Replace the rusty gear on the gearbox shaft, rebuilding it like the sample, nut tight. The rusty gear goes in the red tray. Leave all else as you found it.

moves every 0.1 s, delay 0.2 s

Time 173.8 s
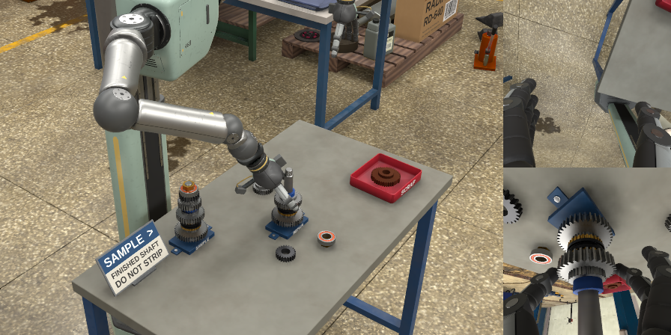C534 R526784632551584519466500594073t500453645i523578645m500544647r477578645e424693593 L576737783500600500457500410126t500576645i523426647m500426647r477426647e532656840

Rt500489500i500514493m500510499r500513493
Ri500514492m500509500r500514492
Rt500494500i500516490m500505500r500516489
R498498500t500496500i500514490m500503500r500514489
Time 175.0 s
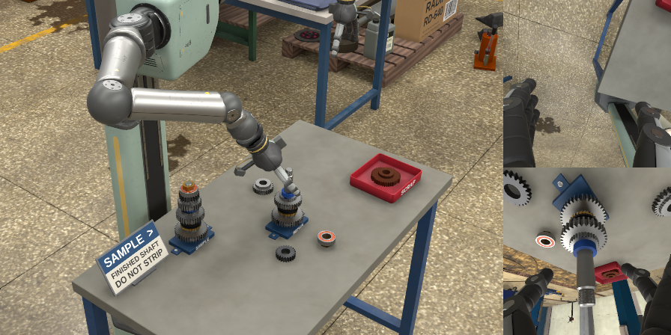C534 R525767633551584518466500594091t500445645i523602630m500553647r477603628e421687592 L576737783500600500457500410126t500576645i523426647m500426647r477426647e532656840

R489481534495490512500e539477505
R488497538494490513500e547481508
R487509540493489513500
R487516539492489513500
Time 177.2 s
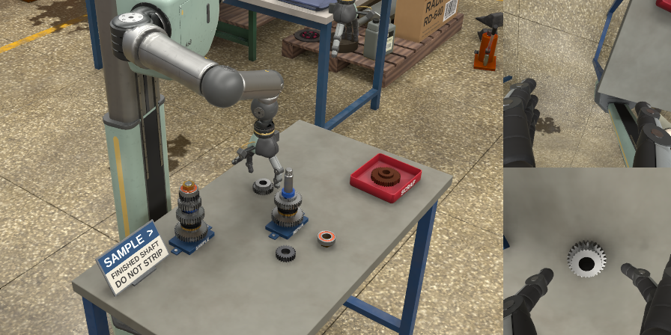C534 R511797677500600500430500571091t500445644i523602630m500553647r477603629e483692618 L576737783500600500457500410126t500576645i523426647m500426647r477426647e532656841

hold
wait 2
R499503500t500503500m500496500
R499507500500499500500t500505500m500495500
R499513499m500495500
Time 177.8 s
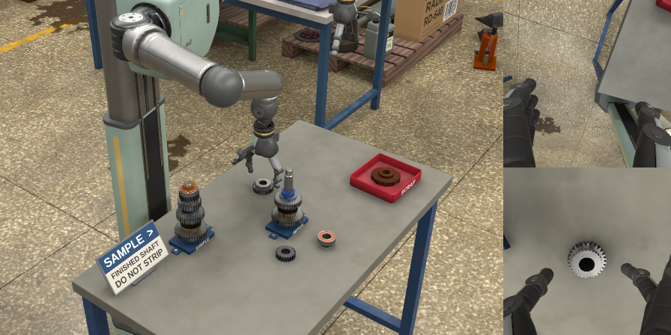C534 R511796676500600500430500571091t500445644i523602630m500553647r477603629e483691618 L576737783500600500457500410126t500576645i523426647m500426647r477426647e532656841

R499516499m500495500
R498514500t500503500m500495500
R498509500m500495500
Rt500503500m500495500
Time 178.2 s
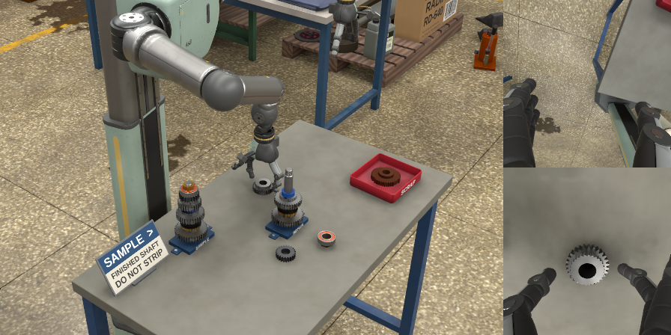C534 R511802676500600500429500571082t500449644i523602630m500548646r477603629e483695618 L576737783500600500457500410126t500576645i523426647m500426647r477426647e532656841

R499500500t500504500m500495500
Rm500495500
Rt500504500m500495500
Rt500504500m500495500
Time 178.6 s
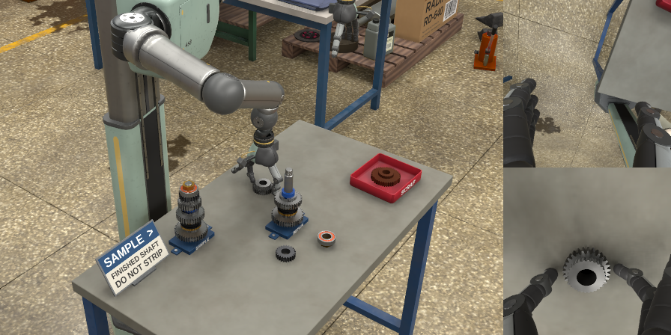C534 R511804676500600500429500571072t500452644i523602630m500542646r477603629e483697619 L576737783500600500457500410126t500576645i523426647m500426647r477426647e532656841

Rm500495500
Rt500505500m500495500
Rt500505500m500495500
Rt500505500m500501500
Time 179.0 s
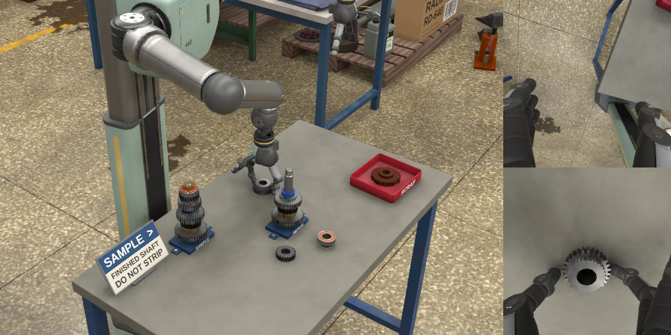C534 R511804676500600500429500571064t500455644i523602630m500537646r477603629e483697619 L576737783500600499457500410126t500576645i523426647m500426647r477426647e532656841

R499500499500501500500t500505500m500501500
Rt500500501m500499500
Rt500510499i500499501m500483497r500498502
Rt500520496i500496503m500467490r500495504
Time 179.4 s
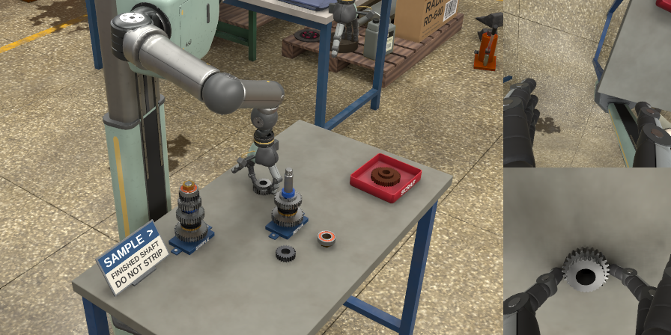C534 R511804676500600500430500571059t500460645i523602630m500537647r477603629e483697619 L576737783500600500457500410126t500576645i523426647m500426647r477426647e532656841

Rt500529492i500493506m500457483r500492506
R499498499i500493505m500459484r500493505
R499496500t500530492i500494505m500458484r500494505
R499491499i500494505m500458483r500493504
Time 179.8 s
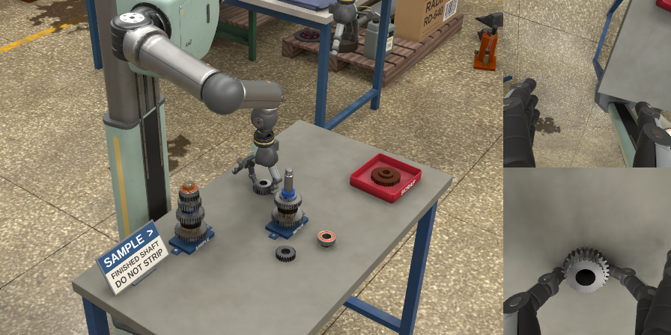C534 R511804676500600500430500571054t500461645i523598633m500533646r477597634e483697619 L576737783500600500457500410126t500576645i523426647m500426647r477426647e532656841

R500479497i500493504r500493504
R501467494500499500500i500495504r500493504e496474493
R503456487500497500500i500495503r500493504
R506451479500495500500i500494503r500493504
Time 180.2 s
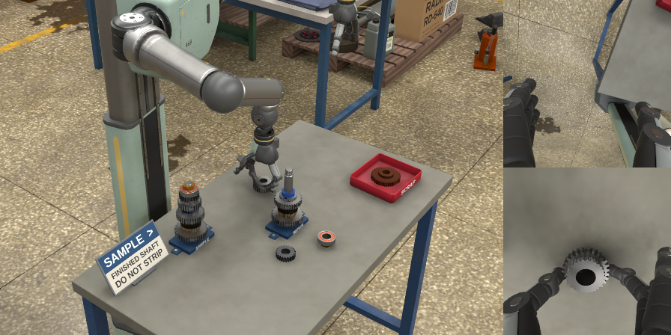C534 R511800676500600500430500571054t500462644i523591638m500533646r477589639e483694618 L576737783500600500457500410126t500576645i523426647m500426647r477426647e532656841

R508451473500494500500i500496502r500493504
R509454469500493500500i500496502r500494503e480463489
R510457467500492500500i500496502e480459493
R512457465500492500500e479464494
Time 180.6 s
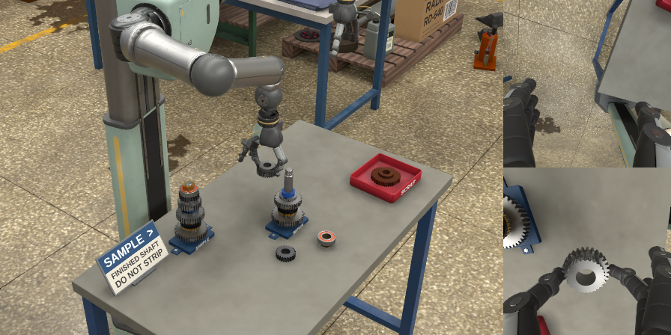C534 R514779666500600500425500566054t500462644i523584642m500533646r477581644e474676611 L576737783500600499457500410126t500576645i523426647m500426647r477426647e532656841

R512459465500492500500e480468496
R512459464499492500500i500497501e482468499
R512460462499491500500e483473500
R512467463500491500500e487482500
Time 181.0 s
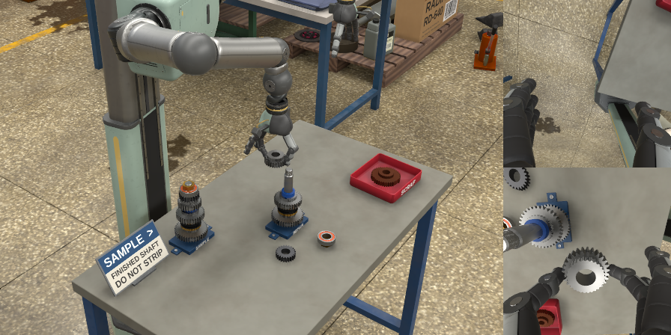C534 R519763653500600500418500557054t500462644i523581644m500533646r477578645e467664609 L576737783500600500457500410126t500576645i523426647m500426647r477426647e532656841

R511481466500492500500
R509497473499494500500
R505508483499496500500
R501512493
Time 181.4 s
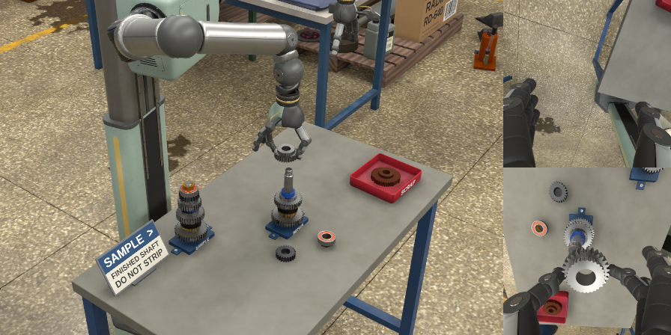C534 R525750636500600500411500545054t500462644i523578645m500533646r477578645e461656608 L576737783500600500457500410126t500576645i523426647m500426647r477426647e532656841

R499507499500500499500
hold
hold
hold
